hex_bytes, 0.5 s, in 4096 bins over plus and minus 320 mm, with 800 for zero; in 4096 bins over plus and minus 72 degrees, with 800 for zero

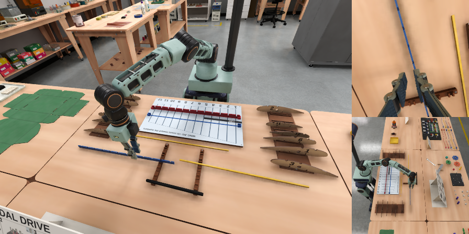R -210 550 392, 3 100 -1, 26 0 97, 19. Base. Camera 611, -5 68 73, 100 7 0

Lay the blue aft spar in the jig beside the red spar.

80784A8558037FC7FFE7D800800800
